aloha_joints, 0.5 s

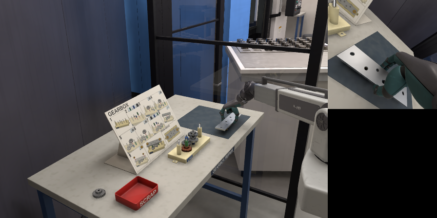R joints 46 79 201 32 -56 -60, 625 -464 40, 0 0 -100, 100 3 0, 51, tips 16 15 122, 24 81 123, 7 81 122, -8 28 64, -17 31 56. Torso joints 711. Base. Camera 22 999 778, 53 -75 -39, -82 -57 -3
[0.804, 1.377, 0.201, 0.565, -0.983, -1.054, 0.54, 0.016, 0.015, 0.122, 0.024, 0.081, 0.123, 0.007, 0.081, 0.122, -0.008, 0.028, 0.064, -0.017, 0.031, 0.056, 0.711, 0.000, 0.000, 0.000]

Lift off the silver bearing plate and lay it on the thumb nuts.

[0.803, 1.361, 0.203, 0.571, -0.969, -1.064, 0.39, 0.017, 0.037, 0.117, 0.023, 0.071, 0.122, 0.006, 0.069, 0.120, -0.009, 0.028, 0.063, -0.017, 0.031, 0.057, 0.711, 0.000, 0.000, 0.000]
